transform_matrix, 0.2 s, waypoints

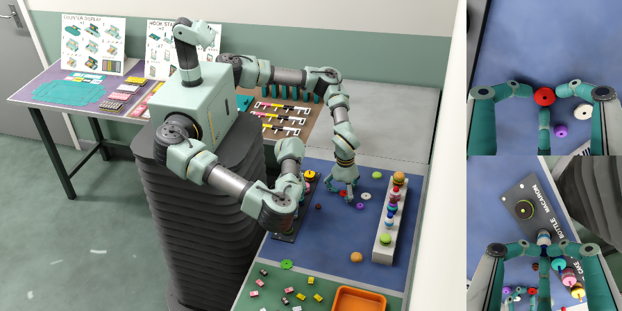R 340 -22 64, 0 0 -100, -50 87 0, 11, tips 0 -14 133, 11 6 133, -12 7 133. L 480 139 1, 0 0 -100, 50 86 0, 41, tips 0 28 132, 25 -14 132, -25 -14 132. Base. Camera 732 -1162 1262, -36 70 -62, 92 37 -11
right matrix: -0.868 -0.496 0.000 0.340 -0.496 0.868 0.001 -0.022 0.000 0.001 -1.000 0.064; gripper: 0.011; thumb: 0.000 -0.014 0.133; index: 0.011 0.006 0.133; middle: -0.012 0.007 0.133
left matrix: -0.864 0.503 -0.003 0.480 0.503 0.864 0.003 0.139 0.004 0.001 -1.000 0.001; gripper: 0.041; thumb: 0.000 0.028 0.132; index: 0.025 -0.014 0.132; middle: -0.025 -0.014 0.132
base: 0.000 0.000 0.000

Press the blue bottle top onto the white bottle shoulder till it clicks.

right matrix: -0.868 -0.497 0.000 0.340 -0.497 0.868 0.002 -0.022 -0.001 0.002 -1.000 0.062; gripper: 0.015; thumb: 0.000 0.009 0.112; index: -0.018 -0.009 0.102; middle: 0.015 -0.011 0.101
left matrix: -0.864 0.503 -0.003 0.480 0.503 0.864 0.005 0.139 0.005 0.003 -1.000 0.001; gripper: 0.032; thumb: 0.000 0.023 0.132; index: 0.021 -0.013 0.132; middle: -0.021 -0.012 0.132
